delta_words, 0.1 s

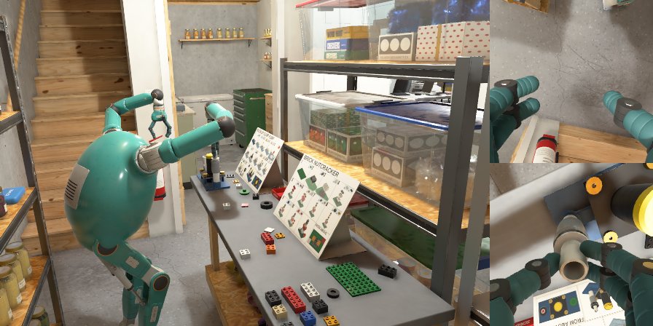R -173 486 1915, 0 100 2, 4 -2 100, 15, tips 0 -17 145, 12 16 146, -12 16 147. L -509 439 2188, -1 100 -1, -87 -1 -49, 60, tips 0 39 145, 12 -38 147, -12 -38 147. Base. Camera 683, -1 27 96, 100 3 0

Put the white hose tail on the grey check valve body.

R down 4 tipaway 0 close 15t500511496i500491497m500491497 L open 1t500500500i500500500m500499500 B500500500
